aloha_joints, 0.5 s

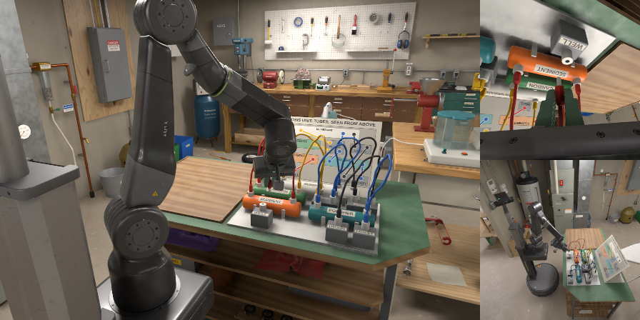R joints 36 21 101 47 50 -95, 446 -183 1045, 55 30 -78, -49 87 -1, 12. Torso joints 496. Base. Camera -432 -467 1445, 86 37 -33, 39 -92 -2
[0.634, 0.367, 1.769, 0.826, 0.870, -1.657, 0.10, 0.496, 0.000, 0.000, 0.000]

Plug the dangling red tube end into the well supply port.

[0.594, 0.452, 1.808, 0.979, 0.791, -1.813, 0.00, 0.496, 0.000, 0.000, 0.000]
